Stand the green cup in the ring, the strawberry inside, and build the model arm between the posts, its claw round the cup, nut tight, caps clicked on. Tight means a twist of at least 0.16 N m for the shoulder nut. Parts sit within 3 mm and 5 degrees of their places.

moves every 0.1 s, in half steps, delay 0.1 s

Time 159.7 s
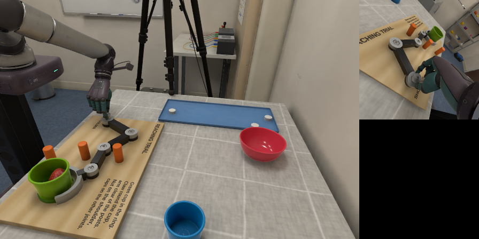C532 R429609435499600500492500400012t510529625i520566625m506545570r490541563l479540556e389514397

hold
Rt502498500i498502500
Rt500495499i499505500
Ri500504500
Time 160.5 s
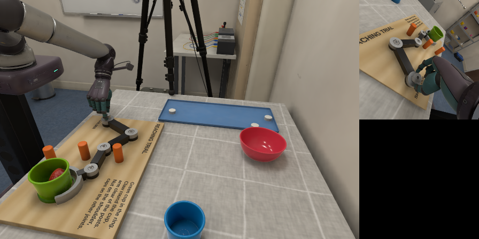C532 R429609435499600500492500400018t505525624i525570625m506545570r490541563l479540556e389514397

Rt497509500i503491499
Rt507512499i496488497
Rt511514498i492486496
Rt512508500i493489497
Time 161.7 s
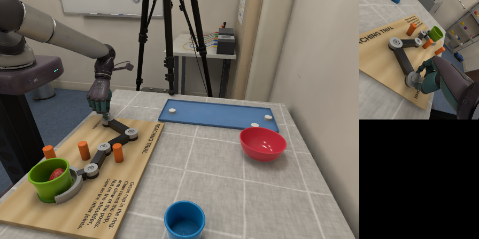C532 R429609435499600500492500400012t511528625i519566625m506545570r490541563l479540556e389514397

Rt502499500i497501500
Rt501496499i499504500
Rt500495500i499504500
Rt497497500i504503500
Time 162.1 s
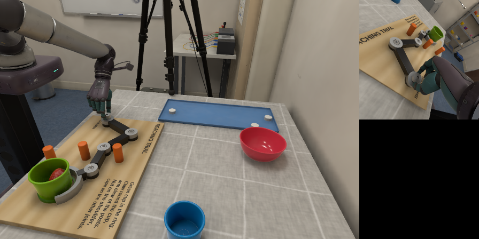C532 R429609435499600500492500400017t515525624i515569625m506545570r490541563l479540556e389514397

Rt490500500i510500500
Rt485505500i514495500
Rt485508500i513492500
Rt493509500i506492500
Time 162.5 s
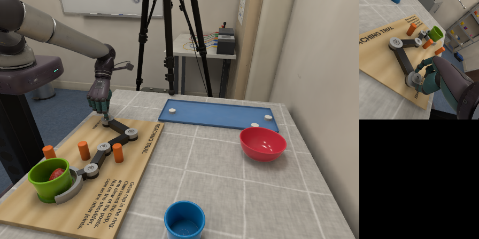C532 R429609435499600500492500400016t502526625i528568625m506545570r490541563l479540556e389514397

Rt503511499i498490498
Rt510514498i493487496
Rt511513498i493486496
R498500501t512507500i494489497
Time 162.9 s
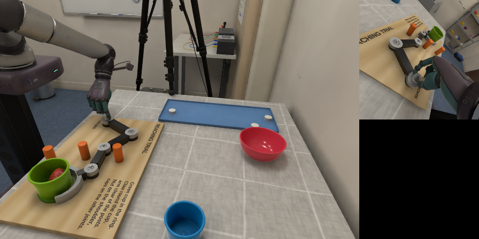C532 R429609435499600500492500400003t500536624i530561625m506545570r490541563l479540556e389514397

Rt512507499i494490496
Rt512507499i492490496
Rt512508497
Rt513510497i493489496
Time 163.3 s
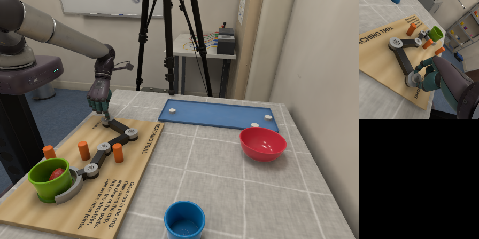C532 R429609435499600500492500400008t504532625i526564625m506545570r490541563l479540556e389514397

Rt512511496i493488495
Rt512513496
Ri496487496
Rt508514496
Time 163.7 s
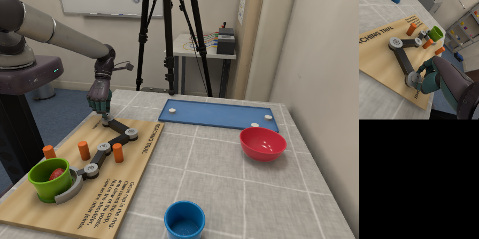C532 R429609435499600500492500400013t512528625i518566625m506545570r490541563l479540556e389514397

Rt502497500i498502500
Rt500495500i499505500
Rt498495500i501504500
Rt492498500i507501500
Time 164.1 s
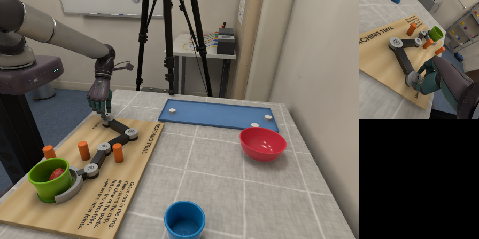C532 R429609435499600500492500400018t515525625i515570625m506545570r490541563l479540556e390514397

Rt487503500i513497500
Rt485507500i515493500
Rt490509499i510492499
Rt499510499i502491498
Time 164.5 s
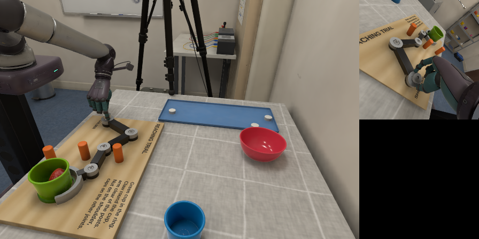C532 R429609435499600500492500400013t499528625i531566625m506545570r490541563l479540556e390514397

Rt507512499i494488497
Rt511513499i492487497
Rt511508500i493489497
Rt512507500i494490497
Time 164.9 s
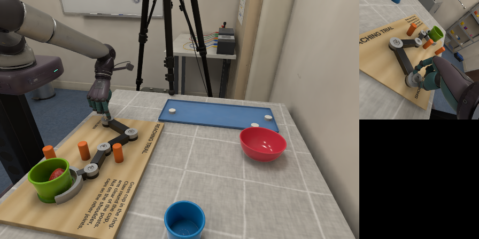C532 R429609435499600500492500400003t500535624i530561625m506545570r490541563l479540556e390514397

Rt512508498i494490496
Rt512509497i493490495
Rt512510496i493489495
Rt512511496i493489495
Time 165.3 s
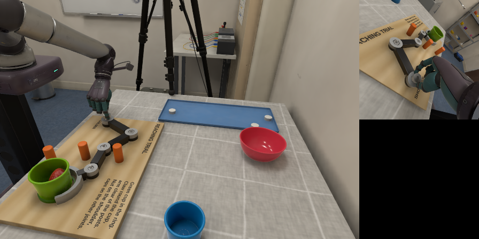C532 R429609435499600500492500400010t507530625i524564625m506545570r490541563l479540556e389514397

Rt512512496i494488496
Ri495487496
Rt508514496
Rt501499500i497501500
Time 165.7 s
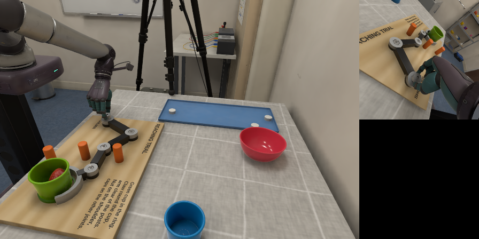C532 R429609435499600500492500400013t514528624i517566625m506545570r490541563l479540556e390514397

Rt500496500i499504500
Rt500495500i500504500
Rt495497500i504502500
Rt489501500i511499500
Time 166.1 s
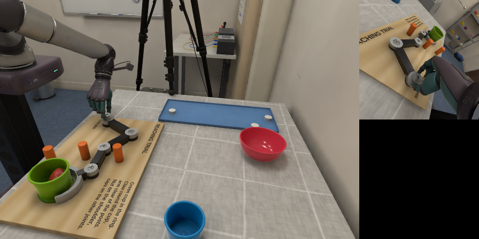C532 R429609435499600500492500400019t515524625i516570625m506545570r490541563l479540556e390514397

Rt485506500i515494500
Rt487508500i513493500
Rt495509499i505492499
Rt504512499i496489498
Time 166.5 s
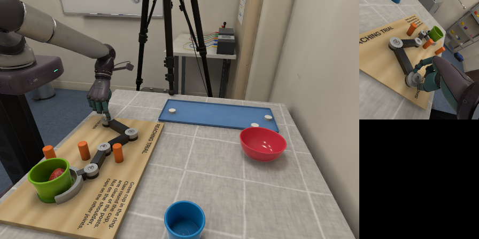C532 R429609435499600500492500400011t498529625i532565625m506545570r490541563l479540556e390514397

Rt510514498i492486496
Rt512508500i493489497
hold
Rt512507499i494490496
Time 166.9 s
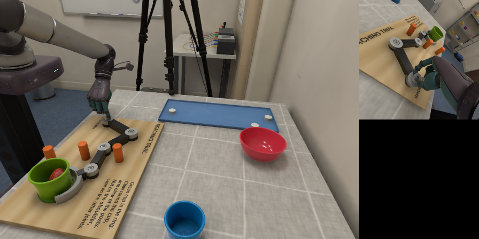C532 R429609435499600500492500400004t501534625i529562625m506545570r490541563l479540556e390514397

Rt512508498i493489496
Rt512509497i492489495
Rt512510496i492489495
Rt512512496i494488495
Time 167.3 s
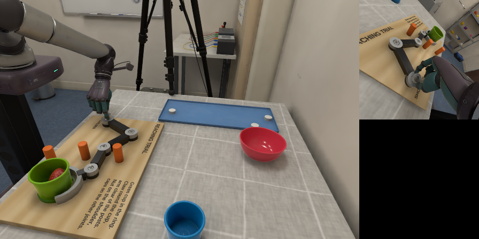C532 R429609435499600500492500400010t506530625i524565625m506545570r490541563l479540556e389514397

Rt511513496i495487496
Rt511514496
Rt505499500i496500500
Rt504496500i498503500
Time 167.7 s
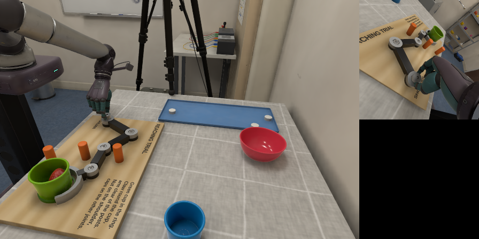C532 R429609435499600500492500400013t511528624i516567625m506545570r490541563l479540556e389514397

Rt504494500i499505500
Rt500496500i503503500
Rt492499500i509500500
Rt486504500i514496500
